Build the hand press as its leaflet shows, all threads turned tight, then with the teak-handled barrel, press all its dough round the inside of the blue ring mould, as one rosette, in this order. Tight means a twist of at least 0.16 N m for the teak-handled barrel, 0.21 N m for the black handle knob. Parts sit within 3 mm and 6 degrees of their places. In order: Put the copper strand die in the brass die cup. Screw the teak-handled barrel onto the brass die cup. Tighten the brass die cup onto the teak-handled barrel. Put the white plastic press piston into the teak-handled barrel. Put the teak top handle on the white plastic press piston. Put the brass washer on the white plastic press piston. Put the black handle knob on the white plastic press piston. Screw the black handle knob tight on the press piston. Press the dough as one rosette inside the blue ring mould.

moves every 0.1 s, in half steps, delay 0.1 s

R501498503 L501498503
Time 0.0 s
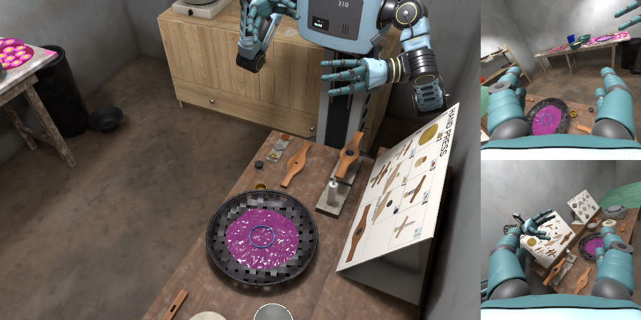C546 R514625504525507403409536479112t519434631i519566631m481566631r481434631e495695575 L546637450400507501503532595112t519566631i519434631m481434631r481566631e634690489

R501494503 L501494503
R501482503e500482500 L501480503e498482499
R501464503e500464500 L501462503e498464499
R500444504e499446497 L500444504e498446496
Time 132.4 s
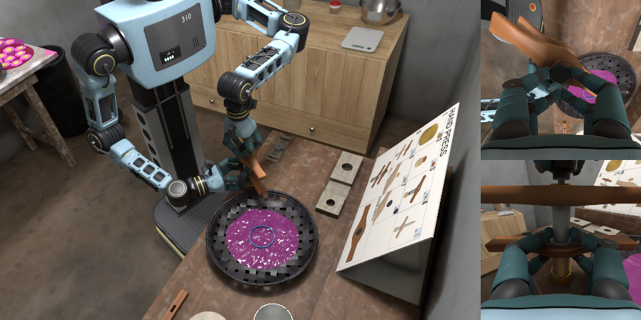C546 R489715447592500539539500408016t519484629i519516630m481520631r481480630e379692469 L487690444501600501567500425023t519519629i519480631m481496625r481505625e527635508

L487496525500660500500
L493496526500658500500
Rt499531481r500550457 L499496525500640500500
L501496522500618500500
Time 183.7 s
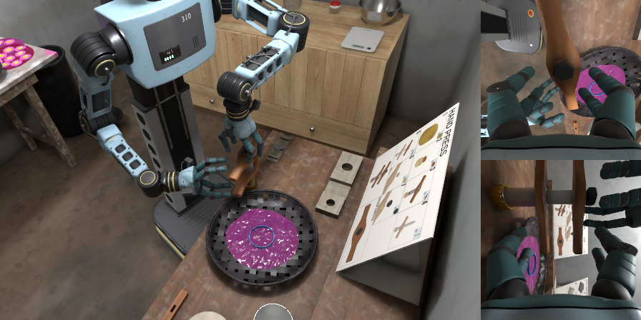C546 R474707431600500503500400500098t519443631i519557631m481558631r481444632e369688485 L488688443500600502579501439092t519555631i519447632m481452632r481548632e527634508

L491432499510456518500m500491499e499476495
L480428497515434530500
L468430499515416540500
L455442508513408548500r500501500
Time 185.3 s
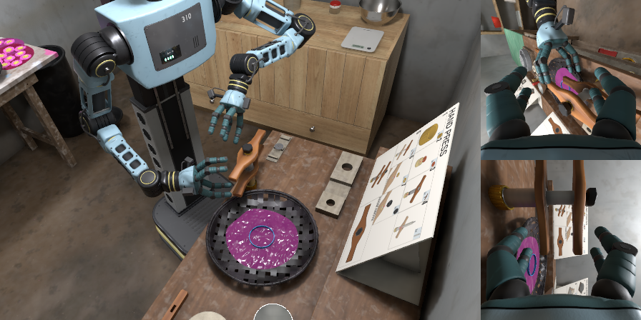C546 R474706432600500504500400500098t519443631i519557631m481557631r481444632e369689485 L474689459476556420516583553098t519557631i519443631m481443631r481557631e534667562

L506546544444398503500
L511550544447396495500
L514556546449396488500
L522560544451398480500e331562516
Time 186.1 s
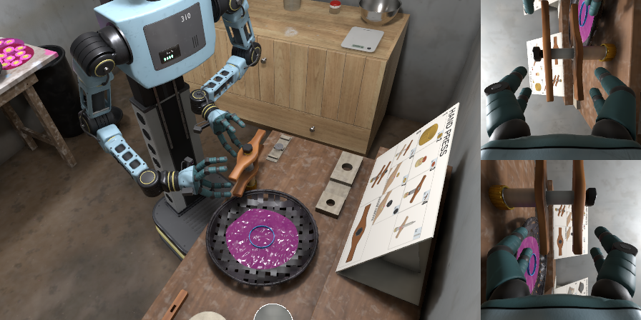C546 R474706431600500503500400500098t519443631i519557631m481557631r481444632e369689485 L484704469567506426496600504098t519557631i519443631m481443631r481557632e488691574

hold
hold
hold
hold
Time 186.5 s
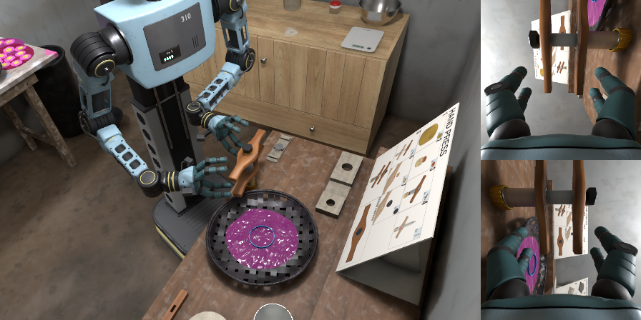C546 R474706431600500503500400500098t519443631i519557631m481557631r481444632e369689485 L486705470574500433500600500098t519557631i519443631m481443631r481557632e485692571

L500500500
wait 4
L501500498
hold
hold
hold
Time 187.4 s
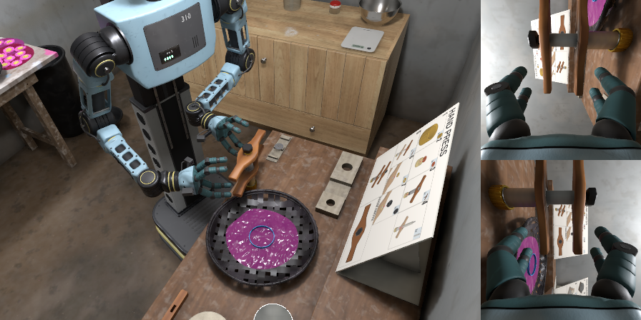C546 R474706431600500503500400500098t519443631i519557631m481557631r481444632e369689485 L487705469574500433500600500098t519557631i519443631m481443631r481557632e485692570

hold
R495502504500502500500t500511500i500489500m500489500r500510500 L501500503
R491506504500504500500t500510501i500483502m500483502r500516502
R491510504t500502500i500497500m500497500r500502500
R493514503t500503499i500497499m500497499r500502499
R496514502t500502499m500500499r500500499
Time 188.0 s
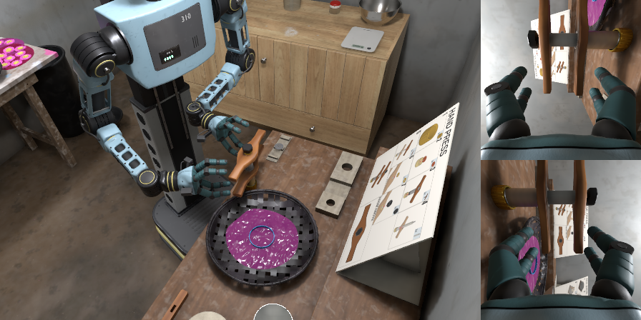C546 R473708432600500502500400500081t519450632i519547632m481547632r481452632e369688486 L487705469574500433500600500098t519557631i519443631m481443631r481557632e485692570

R499512502i500498499r500501499
R504506500t500508500i500487500m500487500r500512500
R507502500t500525497i500463494m500463494r500536494
R510500499t500499500i500501500m500501500r500499500
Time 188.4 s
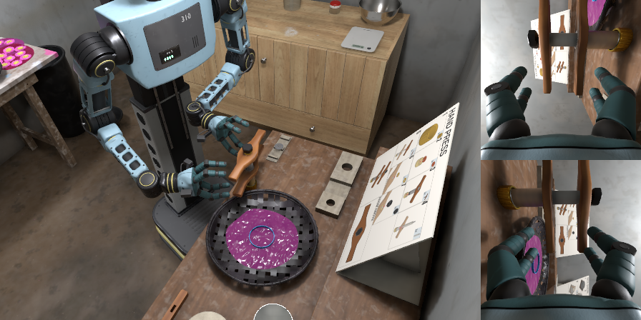C546 R473709432600500502500400500056t519462631i519535631m481535631r481464632e370689486 L487705469574500433500600500098t519557631i519443631m481443631r481557632e485692570

R511500497
R511500497i500520501m500520501
R511500497
R511500497
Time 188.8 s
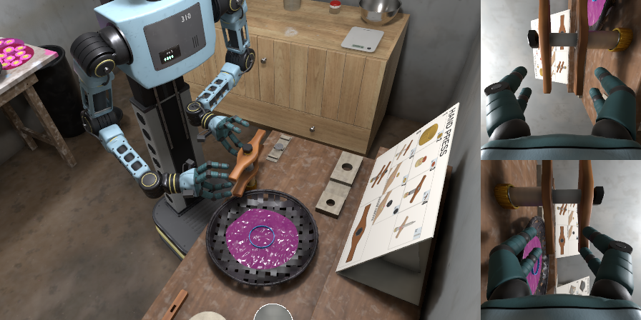C546 R474709431600500502500400500072t519455631i519543631m481543631r481456632e371689485 L487705469574500433500600500098t519557631i519443631m481443631r481557632e485692570

R511500497
R508498498
R505498499
hold
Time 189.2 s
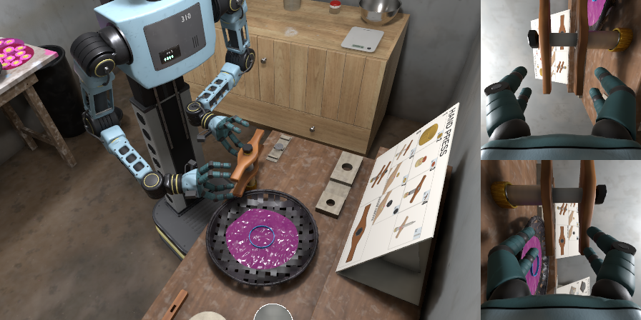C546 R476709431600500502500400500075t519454631i519546631m481546631r481454632e372690485 L487705469574500433500600500098t519557631i519443631m481443631r481557632e485692570

hold
R502500501
hold
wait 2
R496498502t500489500i500512500m500511500r500489500
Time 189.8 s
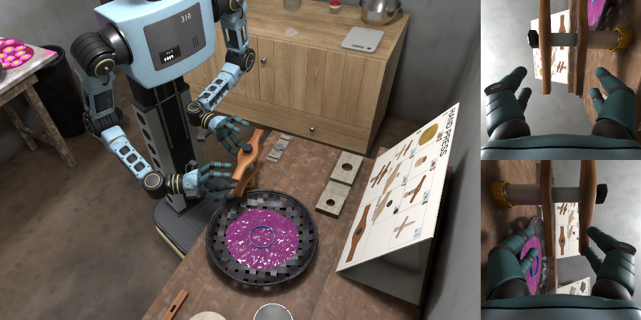C546 R476710431600500502500400500076t519454631i519546631m481546631r481454632e372690484 L487705469574500433500600500098t519557631i519443631m481443631r481557632e485692570

R491496504
R488492504
R490488505
R492486505
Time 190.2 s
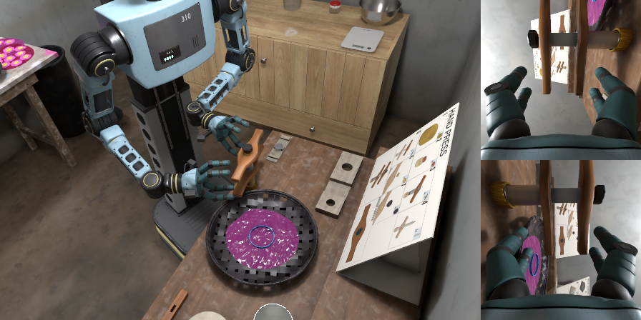C546 R475709431600500502500400500097t519443631i519557631m481556631r481444632e371689485 L487705469574500433500600500098t519557631i519443631m481443631r481557632e485692570

R495486504
R499488502
R503492499 L503500499
R518494494500502500500 L520502494500502500500
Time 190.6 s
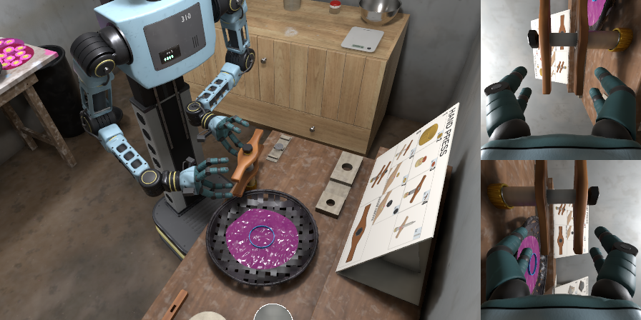C546 R475707431600500502500400500098t519443631i519557631m481556631r481443632e370689485 L487705469574500433500600500098t519557631i519443631m481443631r481557632e485692570

R533496492 L540504489500504500500
R544498489498504499500 L556504485500506500500
R545500488 L559506484500506500500
R534498490500504500500 L542504488
